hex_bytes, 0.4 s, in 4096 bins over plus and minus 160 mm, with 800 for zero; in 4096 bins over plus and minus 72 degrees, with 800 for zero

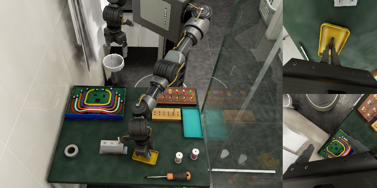R -133 842 987, 0 100 0, 75 0 -66, 110. L 28 1059 501, 21 97 -12, 29 5 96, 8. Camera 1077, 0 77 63, 100 0 0

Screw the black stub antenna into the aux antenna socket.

80080080080080080000074481060C83C7F592CFFF
